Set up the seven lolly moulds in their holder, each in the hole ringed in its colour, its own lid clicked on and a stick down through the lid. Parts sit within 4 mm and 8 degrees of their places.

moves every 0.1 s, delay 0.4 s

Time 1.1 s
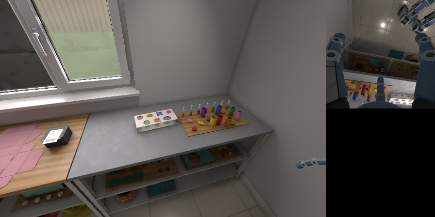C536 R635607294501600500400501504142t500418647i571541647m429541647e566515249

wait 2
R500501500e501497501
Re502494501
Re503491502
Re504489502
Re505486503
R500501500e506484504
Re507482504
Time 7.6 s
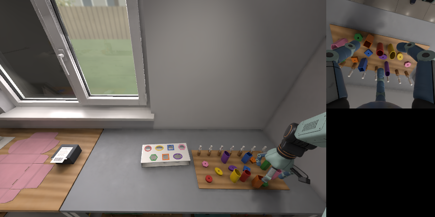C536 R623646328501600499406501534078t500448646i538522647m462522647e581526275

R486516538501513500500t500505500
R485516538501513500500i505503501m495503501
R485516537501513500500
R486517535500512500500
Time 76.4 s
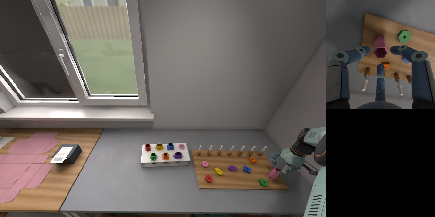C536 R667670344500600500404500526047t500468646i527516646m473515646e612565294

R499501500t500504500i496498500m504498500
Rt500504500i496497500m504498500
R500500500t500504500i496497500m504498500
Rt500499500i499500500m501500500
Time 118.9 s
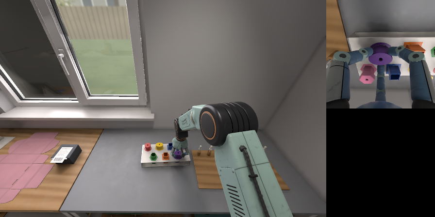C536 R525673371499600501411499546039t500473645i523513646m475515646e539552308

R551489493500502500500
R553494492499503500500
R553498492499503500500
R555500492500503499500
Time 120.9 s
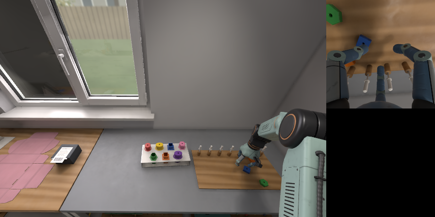C536 R625676357499600500420499560059t500463646i533519647m468519647e591556303

hold
hold
hold
R500503500500501500500
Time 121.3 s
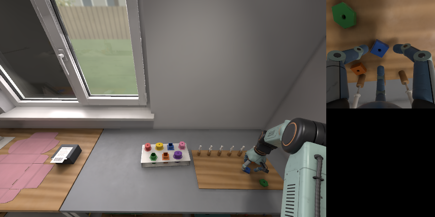C536 R634685356499600500420499560059t500463646i533519647m468519647e598564304

R501507500
R501511500
R500513500
R500510500
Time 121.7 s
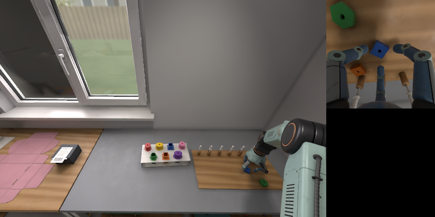C536 R634686356500600500420500560059t500463646i533519647m468519647e598564304

R500507500
hold
hold
hold
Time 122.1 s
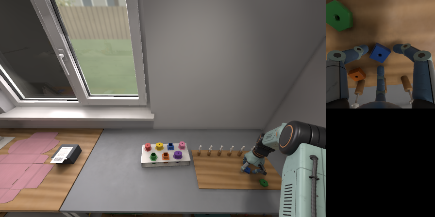C536 R635691356500600500421500561059t500463646i533519647m468519647e599567305

Rt500511501i489494500m511494500
hold
Rt500512500i489494500m511493500
Rt500503498i496498498m504497498
Rt500504497i492496496m508496496
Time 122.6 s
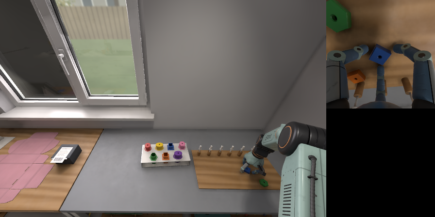C536 R635692356500600500421500561059t500463646i533519647m468519647e599568306

Rt500507497i489494495m512494495
Rm511495496
hold
hold
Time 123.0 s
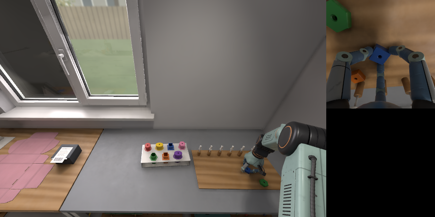C536 R635692356500600500421500561039t500473647i525514647m476514648e599568306

R499495500
R497488501
R490480503500501500500
R482473505500503500500
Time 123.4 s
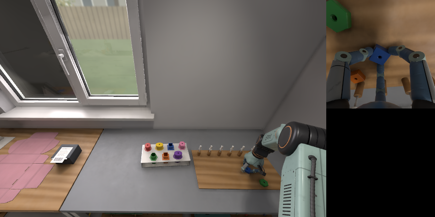C536 R635692356500600500421500561038t500474646i524513646m477513647e599568306

R471471508499505500500
R462472511499508500500
R456476513500510500500
R453479513500511500500
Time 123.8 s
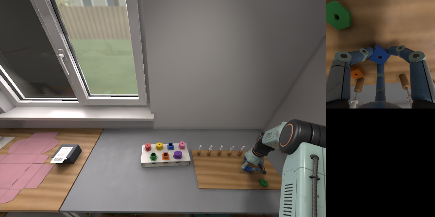C536 R633687357500600501421500561038t500474646i524513646m477513647e597565305

R452483513500511501500
R452485514500511501500
R452487514500512501500
R451489514500512500500
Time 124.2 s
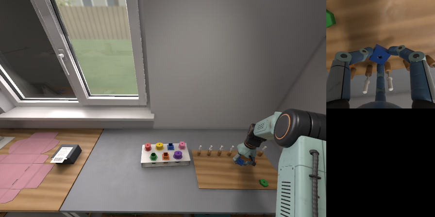C536 R620676360500600500427500568038t500474646i524513646m477513647e587554304

R450490514500511500500t500506498i489496496m511496496
R450492514500511501500
R450493515500511501500
R450494515501511501500
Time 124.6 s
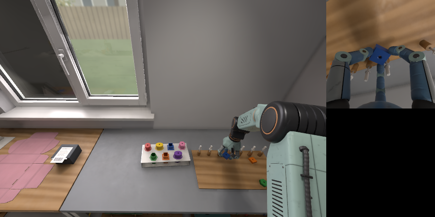C536 R596668367500600501442499581038t500474646i524513646m477513647e575549304

R450495514501511501500
R450495514500512500500
R450497515500512500500
R450498515500511501500
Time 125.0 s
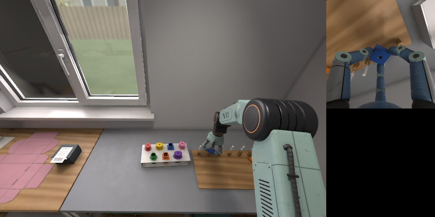C536 R574665373500600501456499590038t500474646i524513646m477513647e564548306

R450499514501511501500
R450501514501511501500
R450502515501510501500
R452505514500509500500
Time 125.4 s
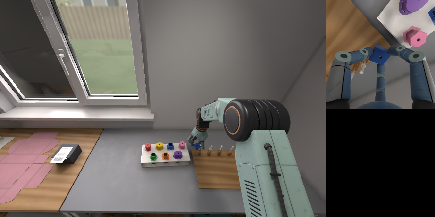C536 R552663379501600501473499596038t500474646i524513646m477513647e553550308

R457508512500506500500
R464510510501504501500
R477510507
R489509504
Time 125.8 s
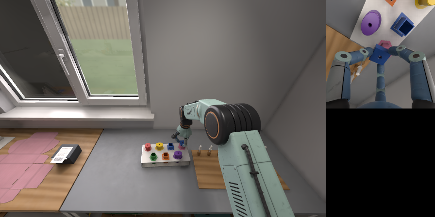C536 R530663386500600502489498599038t500474646i524513646m477513647e542555311

R496506501
hold
hold
hold
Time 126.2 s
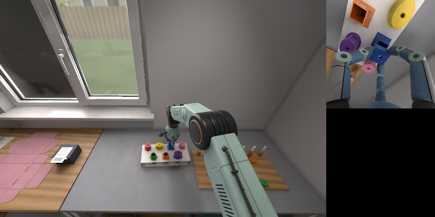C536 R515666390500600502496498600038t500474646i524513646m477513647e534564314

R500502500500500499500
R500505499500500498500
R500507499
R500507500
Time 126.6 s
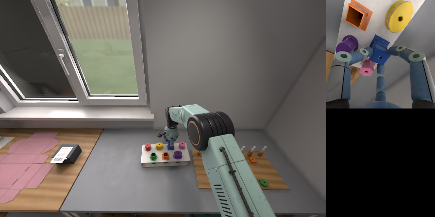C536 R514668390500600503496497600038t500474646i524513646m477513647e534565315

R501506500t500505498i488497496m512496495
R501506500
R500506500
R500505500
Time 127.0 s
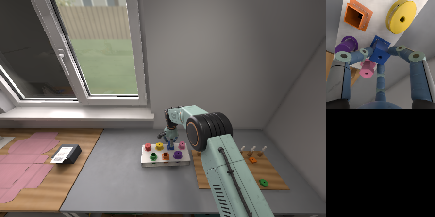C536 R514670390501600503496497600038t500474646i524513646m477513647e533566315

R500502500
hold
hold
Rt500507497i486495494m515495494
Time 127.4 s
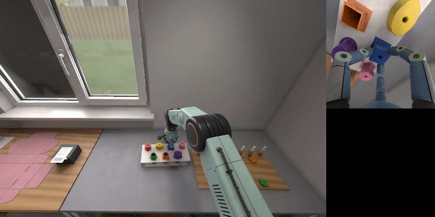C536 R514673390501600503496497600038t500474646i524514646m477514646e533567316

R500502500t500514494i478490489m523490489
R500503500t500518492i473487486m528487485
R500504500501500499500i473487486
R500506500m528487485
R500507502t500513494i472492486m528491485
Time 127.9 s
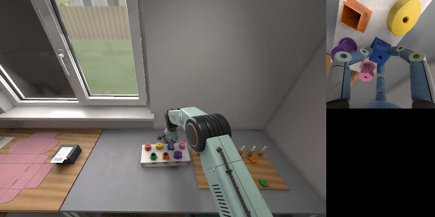C536 R514673390501600503496497600037t500475645i523514646m477514646e533568316

R500508502t500512495
hold
hold
R500504503t500509497i478494491m521492491
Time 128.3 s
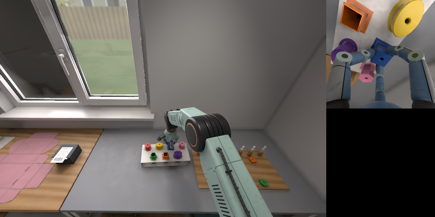C536 R514674390502600504496496600031t500479644i523509645m477510645e532568316

R500502503t500503499i492498498m508498498
R500500502t500499500i501500500m499501500
R500497502t500498500i502502500m498502500
R500492502t500496500i504503500m497503500
R501487501t500488501i509508500m491508500
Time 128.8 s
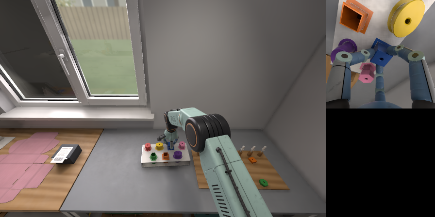C536 R514674390502600504496497600032t500478644i523509645m477510645e532568316

R506483498t500485502i508508501
R514482494t500490502i505506501m494505501
R528484489t500497501
R540488483499500501500
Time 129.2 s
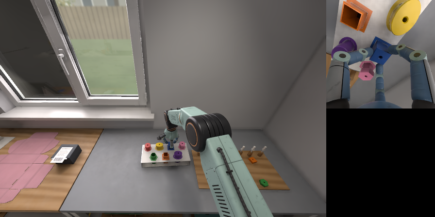C536 R514672390502600504496496600041t500473645i527511645m474512646e533567315

R548493480499499501500m500501500
R551497480499498500500i500501500
R551500479
R551502479499498500500
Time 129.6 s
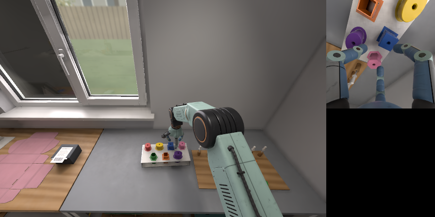C536 R523665387502600504496496600061t500461647i533518646m466518647e537559312

R552504479
R552505479499498499500
R551505479499498499500
R551506479499498500500
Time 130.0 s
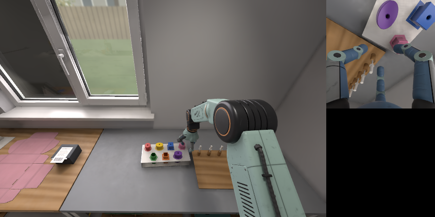C536 R545664378501600503494497600061t500462647i533519646m467519647e548549308

R552507479
R551508479499499500500
R551508480499498500500
R550509480
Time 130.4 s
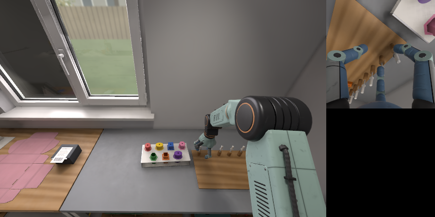C536 R567666368501600502490498600061t500462647i533519646m467519647e559545304

R551510480500498499500
R550510480500498499500
R551510479499498500500
R551511479
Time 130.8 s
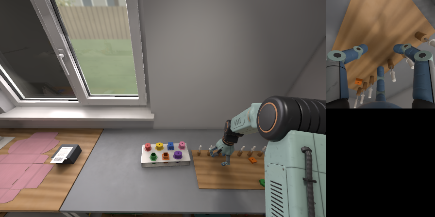C536 R590669360500600501488499599061t500462647i533519646m467519647e571544302

R550512480500498499500
R550512480500498499500
R550513480
R550514480499499500500
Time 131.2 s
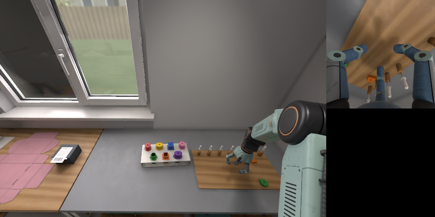C536 R612674351500600501485499599061t500462647i533519646m467519647e583546300

R544514482
R537514485500499499500
R525512490
R514510494
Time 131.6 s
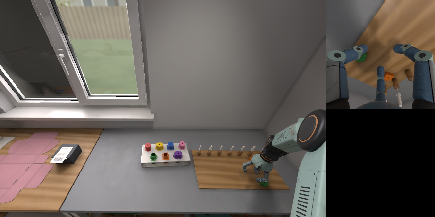C536 R634679342500600500483499599061t500462647i533519646m467519647e596552297

R506505498
hold
hold
hold
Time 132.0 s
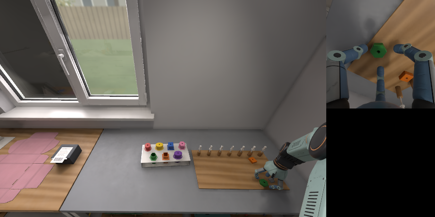C536 R648685336500600500482500598061t500462647i533519646m467519647e606559295

R500504500t500505500i496498500m504498500
R500508500
R500511500t500505500i496498500m504498500
R500512500t500505500i496498500m504498500
R500510500t500505500i496498500m504498500
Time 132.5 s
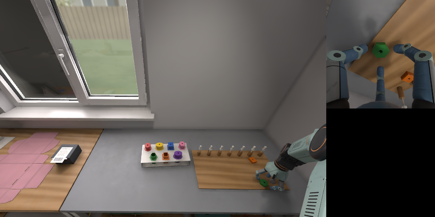C536 R649686336500600500482500598061t500462647i533519646m467519647e607560295

R500507500t500505500i496497500m504498500
Rt500505500i496497500m504498500
R500501500t500505500i496498500m504497500
Rt500505500i496498500m504497500
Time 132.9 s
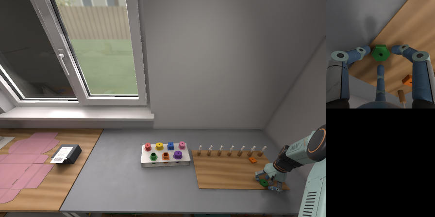C536 R649690336500600500482500598050t500468647i529517646m471517647e608563296

Rt500505500i496498500m504497500
Rt500501500i499499500m501499500
Rt500504498i495497498m506497498
Rt500508497i491494496m510494496
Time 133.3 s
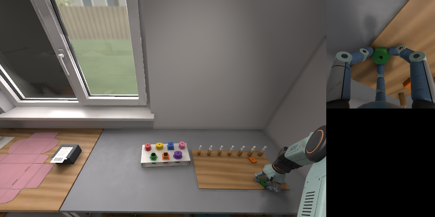C536 R649692336500600500482500598038t500475647i524514646m476514647e608564296

Rt500509496i490494495m511494495
R500499500
R498495501
R494490501
R484484503
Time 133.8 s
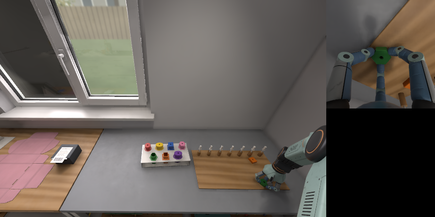C536 R649692336500600500482500598034t500477647i522513646m478513647e608564296

R473480506
R462479509500501500500
R454481510
R450483510500501501500
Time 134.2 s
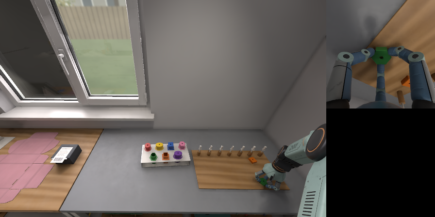C536 R647689336500600500482500598033t500477646i522513646m478513646e607562296

R450485510500502501500
R449487511
R449489511499501501500
R448489511499501501500
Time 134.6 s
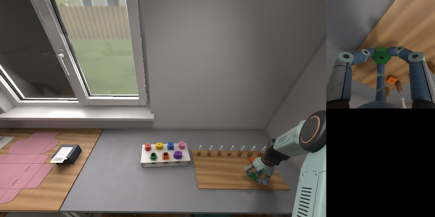C536 R630680340501600501483500598033t500477646i522513646m478513646e597552296

R449490511500501501500
R449490511
R449491511500501500500
R448492511500502500500
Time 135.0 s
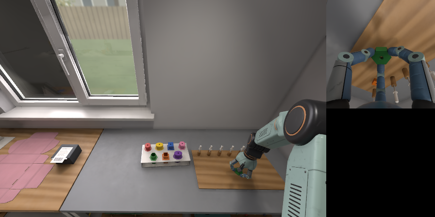C536 R608675344500600500485500599033t500477646i522513646m478513646e584545297

R448492511
R449493510500501501500i490495497m509493496
R449494510500501501500
R448494511500501501500
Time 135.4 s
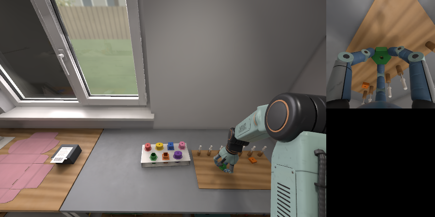C536 R585671349501600500487500599033t500477646i522513646m478513646e571540298

R448494512500501501500
R448494512500502501500
R448495511
R448496511500501501500
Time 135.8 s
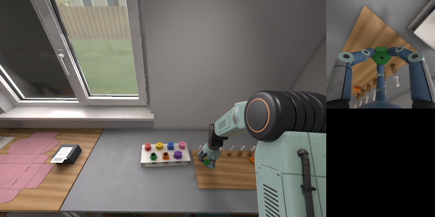C536 R562668354500600500489500599033t500477646i522513646m478513646e559539298

R448497511
R447497511500501500500
R448497511
R448498511501502501500
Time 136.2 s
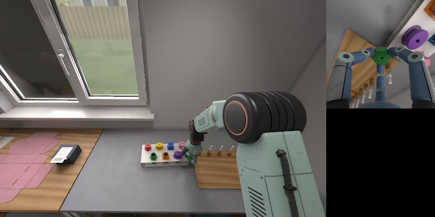C536 R539665359500600500491500600033t500477646i522513646m477513646e548539299

R448499511
R449501511500501501500
R449503511
R454505510
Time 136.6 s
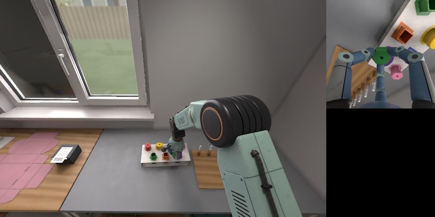C536 R516664363500600500492500600033t500477646i522513646m477513646e537543301

R462507508t500507497i491494496m510495496
R476509505
R487509503
hold
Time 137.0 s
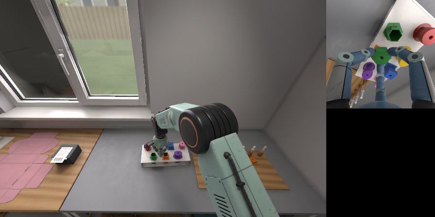C536 R494665368500600500494500600033t500477646i522513646m477513646e526551303

R499502500
R500500500
hold
Rt500510496i487493494m513492494
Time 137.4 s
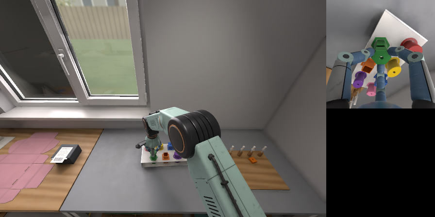C536 R485668370500600500494500600033t500477646i522513646m478513646e519558306

R501502499501501500500t500517492i479488488m522487488
R501503498t500522489i473484483m528484483
R500505499t500523489m528484483
R500506500i473485484
R500506500t500522489
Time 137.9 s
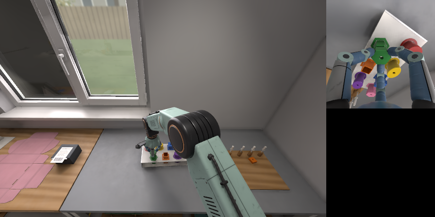C536 R485668370499600501494499600033t500477646i521513646m478513646e519558306

R500506500
R500506500
R500506500
R500506500
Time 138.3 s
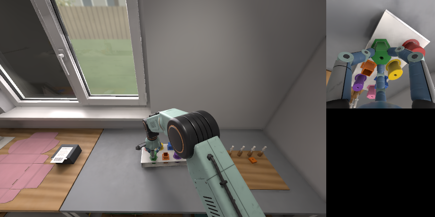C536 R485671370499600501495499600032t500478646i521513646m478513646e519558306

R500506500
R500507500
R500509500
hold
